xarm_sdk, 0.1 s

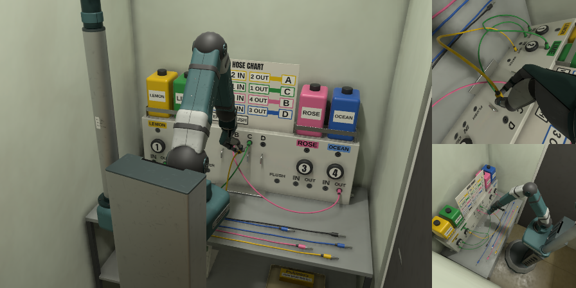R 592 66 278, 47 -52 -71, 24 85 -47, 2, tips 15 34 124, 16 58 125, 7 45 63. Base. Camera -816 -519 1072, 80 39 -45, 45 -89 1
arm.set_servo_cartesian([592.1, 65.9, 278.0, -146.7, 31.8, -176.5])
arm.set_gripper_position(19)
arm.move_thumb(14.6, 34.4, 124.2)
arm.move_index(15.7, 58.4, 125.3)
arm.move_middle(6.6, 44.8, 62.8)
base.move(0.0, 0.0, 0.0)

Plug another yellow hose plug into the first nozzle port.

arm.set_servo_cartesian([598.2, 117.7, 279.6, -144.3, 29.1, -167.4])
arm.set_gripper_position(1)
arm.move_thumb(18.6, 59.8, 113.9)
arm.move_index(20.3, 34.0, 114.1)
arm.move_middle(6.6, 44.9, 62.7)
